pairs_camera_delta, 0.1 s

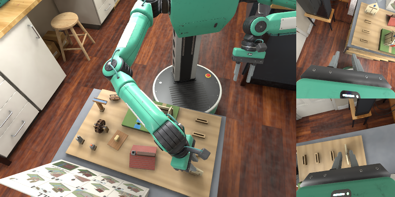R 164 236 703, 49 60 63, -32 80 -51, 24. L 393 -84 819, -5 91 41, -97 -14 20, 40. Camera 848, -9 -56 -82

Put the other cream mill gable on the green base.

R: position x=+1 y=+6 z=+9 rotation rx=+0.0 ry=+0.0 rz=+0.1 | L: position x=+0 y=+0 z=+0
